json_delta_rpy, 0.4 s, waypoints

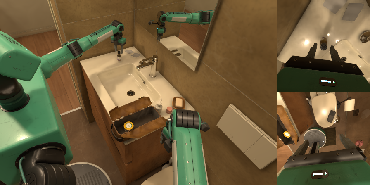R 471 -309 272, 0 0 -100, 0 -100 0, 110. L 691 645 87, 2 1 -100, 54 -84 0, 46. Camera 195 -494 910, 36 59 -72, 87 -49 4

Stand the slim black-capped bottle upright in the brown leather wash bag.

{"right": {"rotation": {"roll": 0.1, "pitch": 0.0, "yaw": 0.0}}, "left": {"position": {"x": 0.1, "y": -0.1, "z": -17.2}, "rotation": {"roll": 0.1, "pitch": -0.2, "yaw": -0.1}}}
